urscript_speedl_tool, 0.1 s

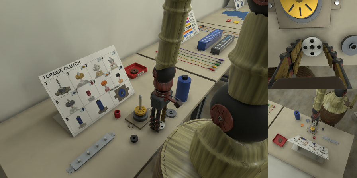R 107 616 555, 0 100 0, 65 0 76, 54. Base. Camera 638, -1 60 80, 100 2 0

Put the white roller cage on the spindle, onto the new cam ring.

speedl(in_tool([0.003, -0.001, -0.038, 0.00, 0.00, 0.00]), a=5)
rq_move(166)
set_base([0.000, 0.000, 0.00])
